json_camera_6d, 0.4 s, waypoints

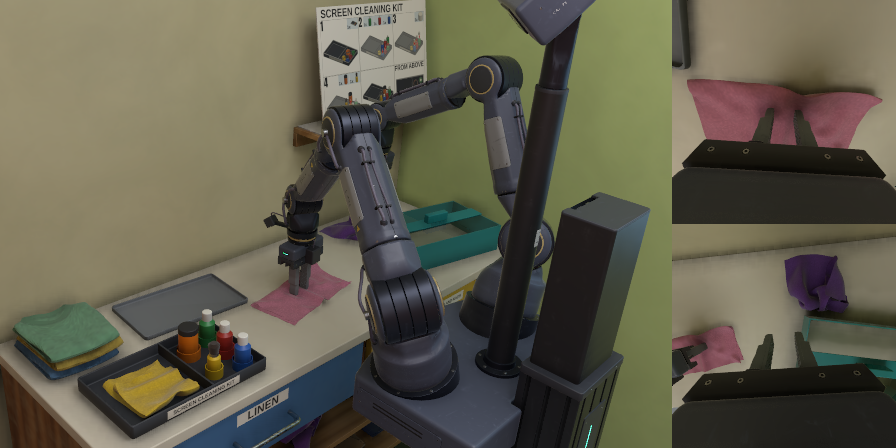R 69 -75 1833, -21 82 53, 69 -26 68, 30. L -86 146 1693, -7 91 41, 58 -30 76, 28. Base. Camera 854, 7 -91 -41
{"right": {"position": [0.069, -0.075, 1.833], "rotation": [-0.693, -0.511, 0.509, 0.689, -0.260, 0.676], "gripper": 0.030}, "left": {"position": [-0.086, 0.146, 1.693], "rotation": [-0.812, -0.292, 0.505, 0.579, -0.301, 0.757], "gripper": 0.028}, "base": [0.000, 0.000, 0.000]}

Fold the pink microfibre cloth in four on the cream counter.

{"right": {"position": [0.069, -0.075, 1.834], "rotation": [-0.693, -0.511, 0.509, 0.689, -0.260, 0.677], "gripper": 0.030}, "left": {"position": [-0.087, 0.148, 1.693], "rotation": [-0.812, -0.291, 0.506, 0.579, -0.301, 0.758], "gripper": 0.042}, "base": [0.000, 0.000, 0.000]}
